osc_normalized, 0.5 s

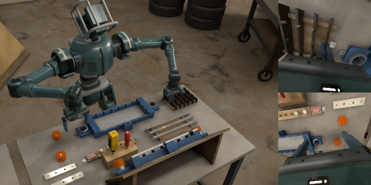R 401 -316 202, 0 1 -100, 0 -100 -1, 110. L 382 395 31, 0 1 -100, -10 -100 -1, 5. Base. Camera 1432 -777 1296, -60 51 -61, 60 80 7

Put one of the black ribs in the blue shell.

[0.000, 0.000, 0.000, 0.000, 0.000, 0.000, -1.00, -0.008, -0.051, 0.187, 0.000, 0.000, 0.000, 1.00, 0.000, 0.000, 0.000]
